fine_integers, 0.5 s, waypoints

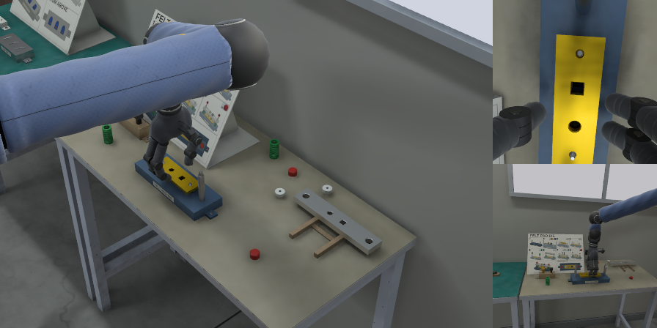R 786 -274 73, 2 -2 -100, -91 41 -3, 55, tips 0 -40 176, 15 38 178, -15 38 178. Base. Camera -422 -1036 1221, 71 33 -63, 42 -91 0
78567,-27444,7304,-17038,26263,-432,5535,0,-3965,17647,1517,3822,17780,-1517,3818,17807,0,0,0

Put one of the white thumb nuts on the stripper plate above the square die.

79390,-29026,10579,-17551,26013,-388,4776,0,-3465,17647,1517,3386,17780,-1517,3318,17808,-2,0,0
